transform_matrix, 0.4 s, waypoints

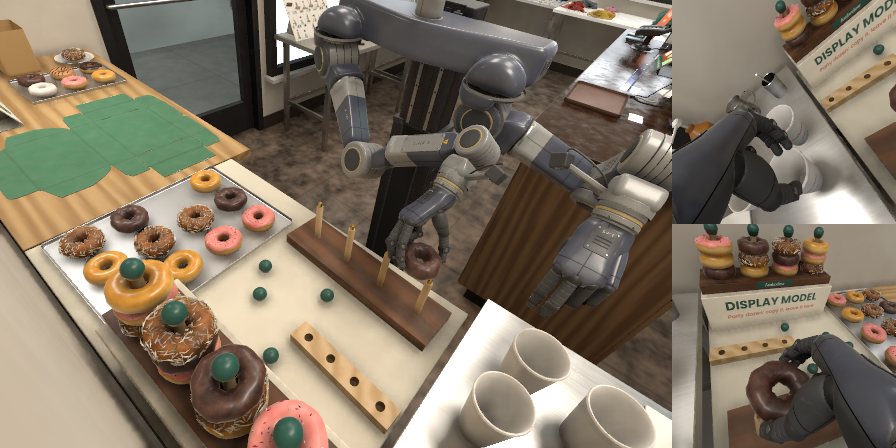R 385 284 186, 31 38 -87, 78 -62 0, 74, tips 14 2 125, 25 90 126, 6 91 125, -10 42 58, -22 42 52. L 375 486 258, 0 0 -100, -100 0 0, 39, tips 15 -20 125, 24 -74 125, 6 -74 125, -10 -40 66, -21 -39 59. Base. Camera 868 415 689, -60 -42 -68, -64 76 9
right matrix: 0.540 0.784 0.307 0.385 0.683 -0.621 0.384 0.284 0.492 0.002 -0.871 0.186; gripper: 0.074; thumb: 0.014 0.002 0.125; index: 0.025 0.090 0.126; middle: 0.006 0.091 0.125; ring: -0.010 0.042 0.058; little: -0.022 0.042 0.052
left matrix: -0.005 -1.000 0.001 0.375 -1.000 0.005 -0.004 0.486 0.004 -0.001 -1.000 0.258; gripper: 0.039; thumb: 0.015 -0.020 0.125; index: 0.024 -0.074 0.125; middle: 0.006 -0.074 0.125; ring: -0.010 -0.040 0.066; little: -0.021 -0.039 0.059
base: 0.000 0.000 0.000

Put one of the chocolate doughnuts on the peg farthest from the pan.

right matrix: 0.537 0.786 0.306 0.376 0.682 -0.618 0.391 0.317 0.497 -0.001 -0.868 0.180; gripper: 0.059; thumb: 0.016 0.010 0.125; index: 0.024 0.085 0.126; middle: 0.006 0.089 0.125; little: -0.021 0.042 0.052
left matrix: -0.005 -1.000 0.001 0.375 -1.000 0.005 -0.003 0.485 0.003 -0.001 -1.000 0.258; little: -0.022 -0.039 0.059
